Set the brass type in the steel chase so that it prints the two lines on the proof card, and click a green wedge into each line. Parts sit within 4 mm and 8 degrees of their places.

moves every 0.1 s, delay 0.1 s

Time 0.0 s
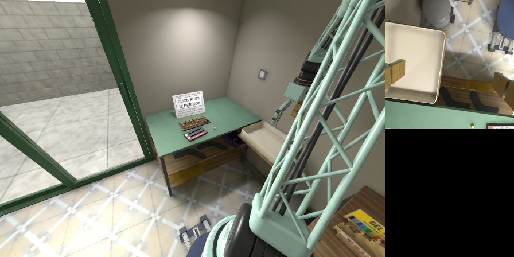C540 R645622416500600500411500454176e592467337

hold
B504500500
B515500500
B530499500
B543499500
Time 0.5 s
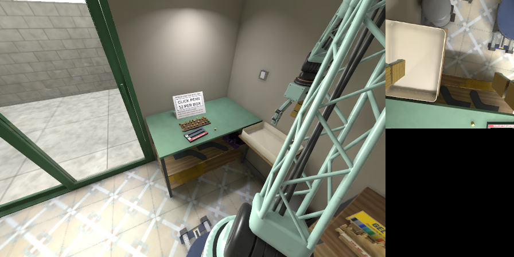C540 R645622416500600501411500454176e593467336

B550500500
B552499501
B550498501
B543499500
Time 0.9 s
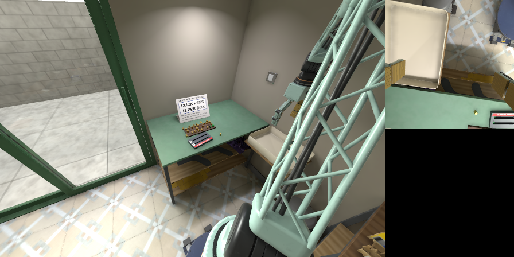C540 R645622416500600500411500454176e593467334

B531500500
B516500500
hold
hold
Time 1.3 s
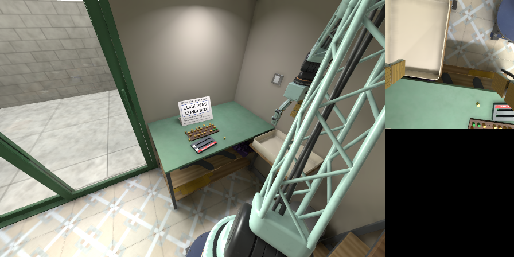C540 R645622416500600499411500454176e592467337

hold
hold
hold
R489503505500495500500
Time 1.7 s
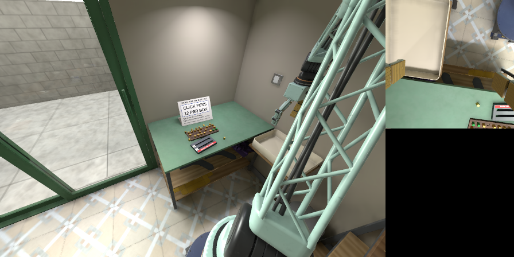C540 R645622416500600500411500454176e592467337

R477507512500490500500
R463511520500485500500
R453513524500480500500
R445515528500476500500
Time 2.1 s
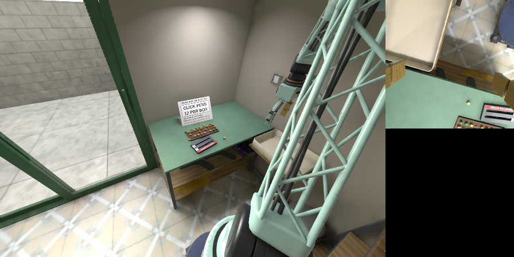C540 R633626422500600500421500438176e588468341

R442516530500475500500
R441517530501475501500
R440516530501474502500
R440516530501474502500
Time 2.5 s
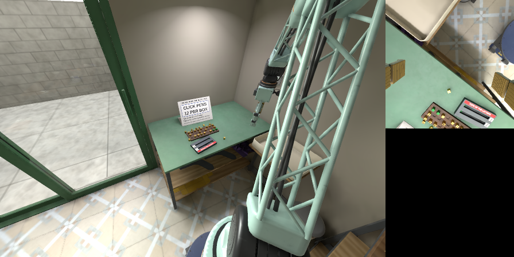C540 R604634437501600499455500411176e574472354

R440517532501475502500
R440517531501475502500
R440517531502474502500
R440517531502474502500
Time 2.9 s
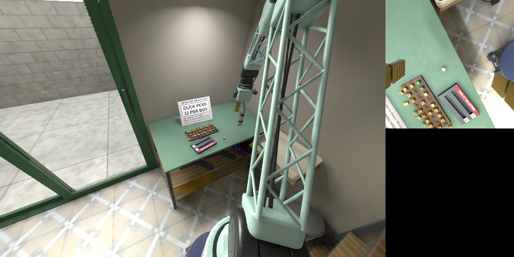C540 R577641450502600499494499400176e560478365

R440516531502475502500
R440517531501475502500
R441517531501475502500
R444516530502476502500
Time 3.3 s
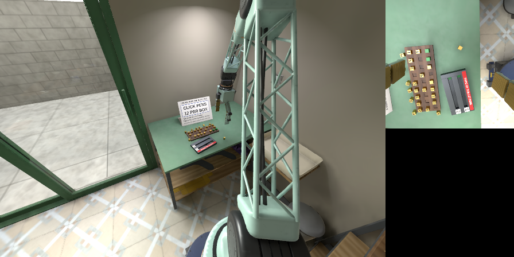C540 R554648462502600498528498404176e550484374

R450514526502479503500
R460511520502483503500
R472509515502488502500
R486503508502494502500
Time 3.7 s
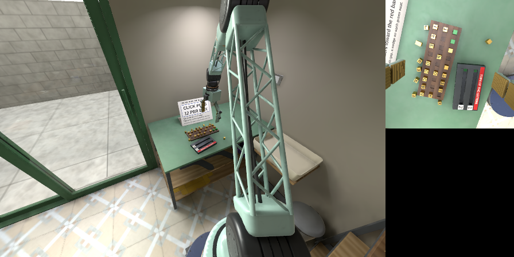C540 R534654472501600498556498417176e538493382

R497500503
hold
hold
hold
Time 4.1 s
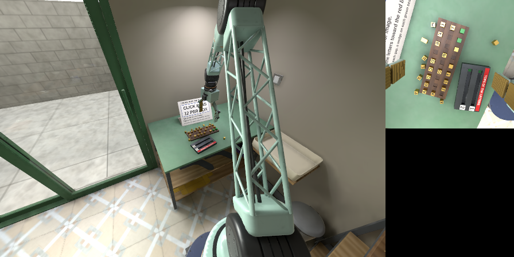C540 R532654473500600500558500419176e536494383

hold
hold
R501500499
hold
hold
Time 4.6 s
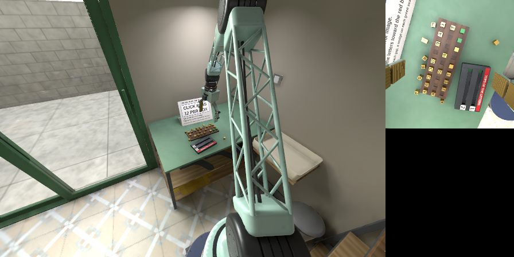C540 R532654473500600500558500419176e537493383

hold
R493507501500501500460
R486516501500502500460
R477526501500503499460
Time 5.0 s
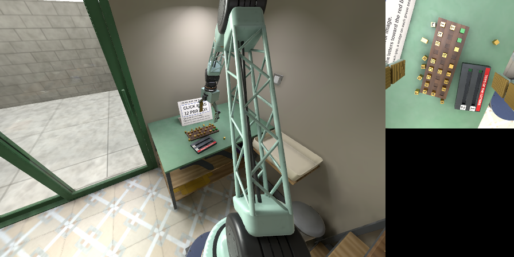C540 R531655473499600500557500418176e536494384

R472531501500504500460
R466535502500505500460
R466538502501506500460
R466537502501505500460
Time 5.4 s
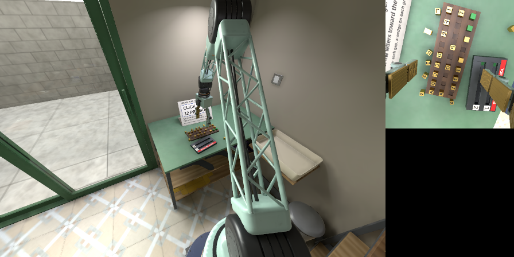C540 R519668474500600499552499415130e528502390

R469533502501504501460
R476527502501504501460
R483518500501503501460
R491509500501501501460
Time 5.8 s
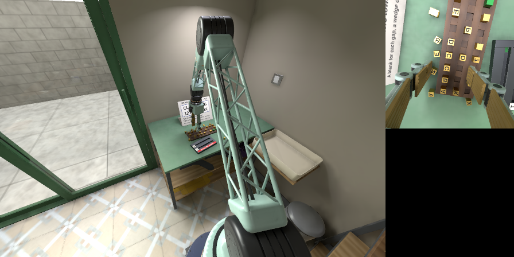C540 R506683474501600499546499411072e519512396

R498502500501500501461
hold
hold
hold
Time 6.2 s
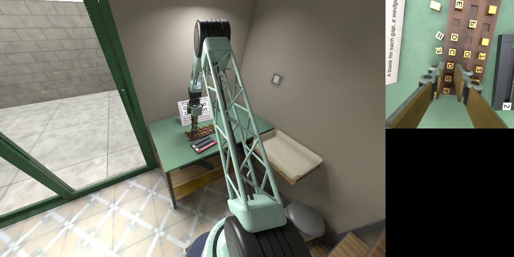C540 R504685475500600500545500411019e518514397

hold
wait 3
R499505500
R499509500
R500510500
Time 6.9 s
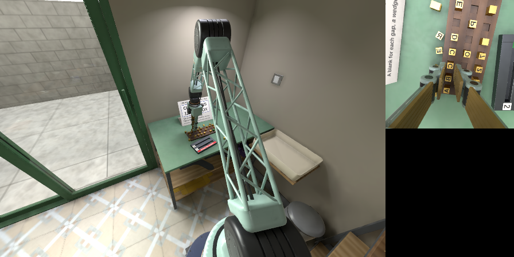C540 R503686475500600500545500411019e518514397

R500507500
R500505500
R500503500500500500481
hold
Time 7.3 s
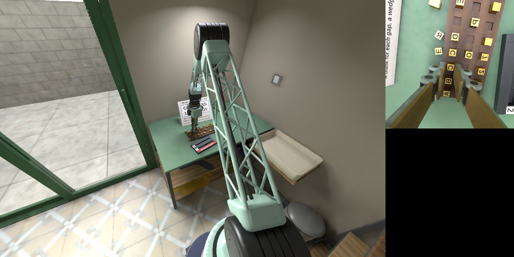C540 R503690475500600500545500411019e518516398

hold
hold
hold
hold
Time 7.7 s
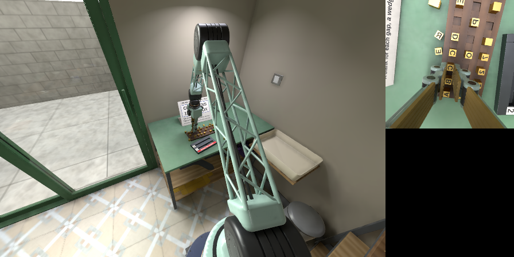C540 R503690475500600500545500411013e517516398

R500499500
R500495500
R500490500
R500484500
R500482499500502500500
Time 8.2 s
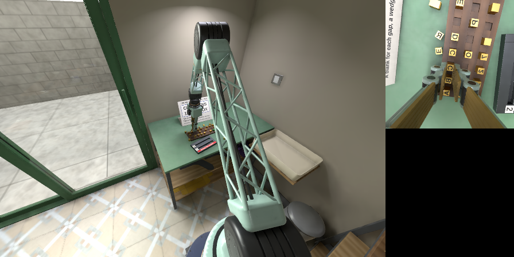C540 R503687475500600500545500411013e518514397

R501486495500509500500
R502492490500517500500
R504495484499526500500
R505495479499534500500
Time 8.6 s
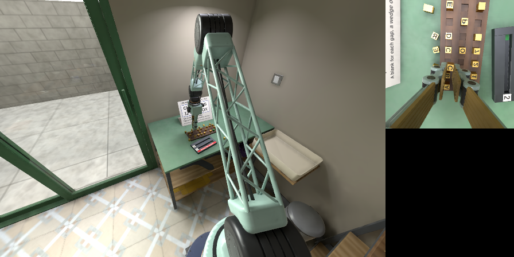C540 R504682472500600501532501405013e518509394

R505496477499538500500
R505498477499539500500
R506499477499539500500
R506499477498538500500
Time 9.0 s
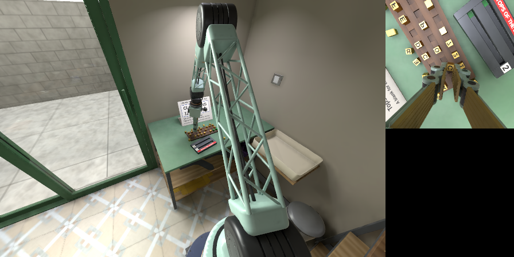C540 R506680462499600501476501403013e520503389

R505500477498538500500
R505500477498539499500
R505499477499539499500
R505500477499539500500
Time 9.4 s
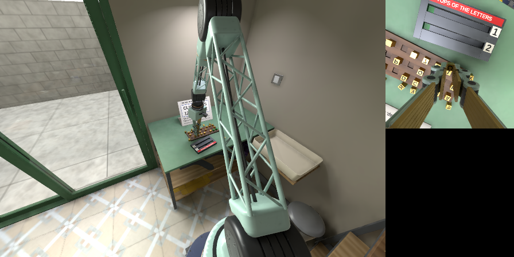C540 R509680452500600501425500434013e521498386

R505500477499539500500
R506499477499539500500
R506500477499539500500
R505501476498538500500
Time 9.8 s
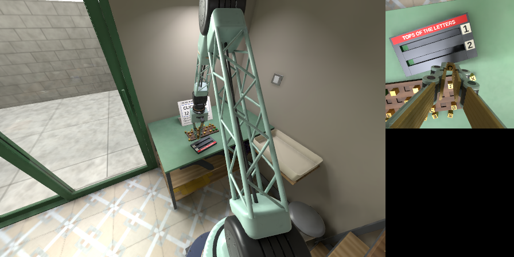C540 R511680442500600501401500489013e522494382

R505501476498539500500
R505501477499539500500
R505503478499538500500
R505506479499535500500
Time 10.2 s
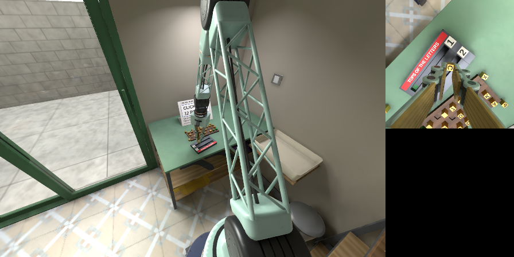C540 R514681430500600501416499554013e523490378

R504507483499528500500
R503507488499519500500
R501509494499509500500
R500510499
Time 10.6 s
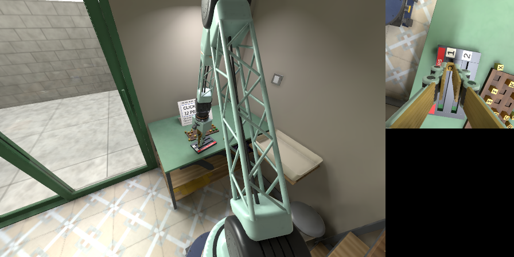C540 R515684424500600501442499581013e523491379

hold
hold
hold
R500500500
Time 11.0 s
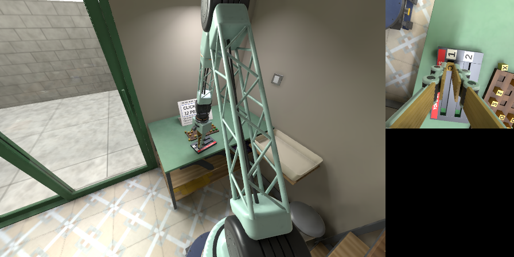C540 R515686424500600500442500582013e523492380

R500501500
R500503500
R500504500
R500505500
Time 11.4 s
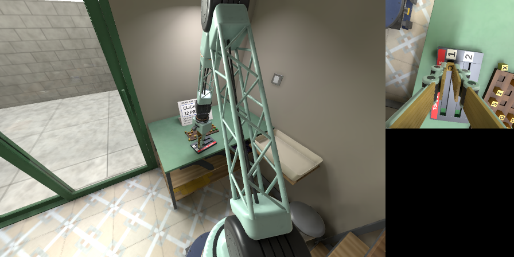C540 R515686424500600500442500582013e523492381

R500505500
R499505499
R499505499
R498504499
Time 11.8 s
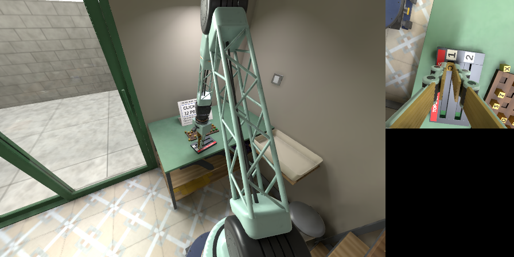C540 R515689424499600500442500582013e523494382

R498503499500500500510
R498501499500500500506
hold
hold
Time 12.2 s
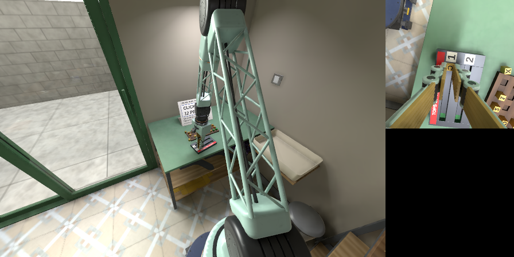C540 R515690423500600500442500582017e522495383

hold
hold
hold
hold
R500495500
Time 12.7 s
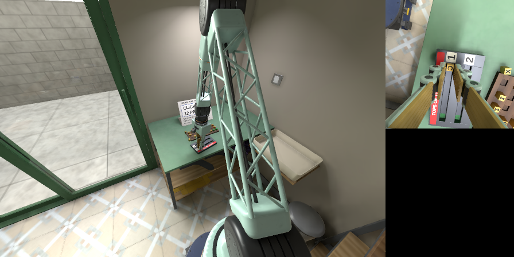C540 R514690423500600500442500582019e522495383

R501490501
R504489509500495500500
R508491521500488500500
R512492534500481500500
